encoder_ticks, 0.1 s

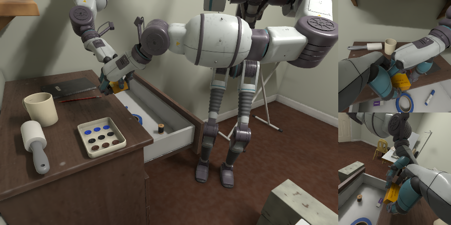R joints 9 111 -26 106 -3 33 91, 523 -504 267, -3 26 -96, 75 65 16, 42, tips 22 14 153, 22 100 154, 8 54 83. L joints 93 -9 -86 74 79 -51 50, 540 -494 269, -56 -31 -77, -69 69 22, 52, tips 22 -23 153, 30 -95 155, 6 -95 154. Torso joints 486. Camera 1162 -179 557, -84 -16 -52, -21 98 4
2150,3308,1751,3252,2013,2429,3080,42,22,14,153,22,100,154,8,54,83,3103,1944,1070,2886,2947,1471,2617,52,22,-23,153,30,-95,155,6,-95,154,486

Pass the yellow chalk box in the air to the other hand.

2149,3307,1752,3252,2013,2429,3080,27,22,25,152,23,89,153,8,54,80,3103,1944,1070,2886,2948,1471,2616,37,22,-32,151,30,-89,154,6,-92,153,486
